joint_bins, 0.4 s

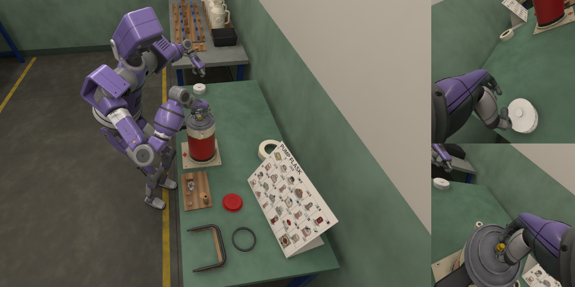R joints 78 28 -42 129 63 -94 16, 407 -4 293, 0 1 -100, 51 86 1, 26, tips 15 27 124, 24 67 125, 6 67 125, -10 40 63. L joints -16 27 74 99 84 -89 -65, 145 557 128, 1 1 -100, -96 27 0, 20, tips 16 -23 106, 17 -71 108, 6 -44 74, -10 -40 66. Torso joints 426. Base. Camera 811 -833 1122, -24 62 -75, 93 36 0

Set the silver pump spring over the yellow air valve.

136 126 132 127 135 122 132 71 128 128 128 128 129 128 128 128 128 128 128 128 128 128 128 128 128 128 128 52 128 128 128 128 128 128 128 128 128 128 128 128 128 128 128 128
